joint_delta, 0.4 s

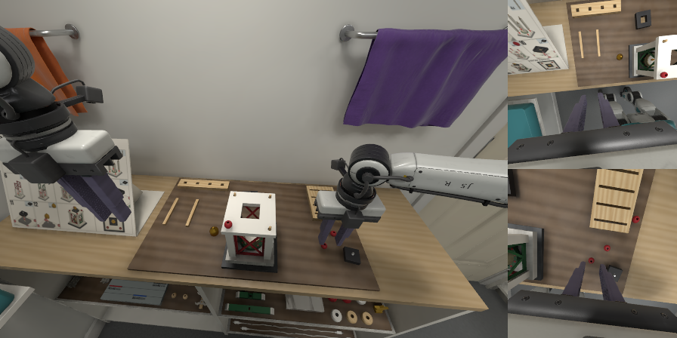R joints 93 44 -103 111 -91 80 -114, 420 -182 915, -1 0 -100, 0 -100 0, 34. L joints 114 70 -90 124 -70 103 -121, 342 292 1090, 0 -1 -100, 5 -100 1, 28. Torso joints 397. Base. Head 4 40. Camera 155 7 1376, 76 6 -64, 8 -100 0

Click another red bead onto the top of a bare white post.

R488489496486487487500500 L504579513484485548416500 B500500500 E500500
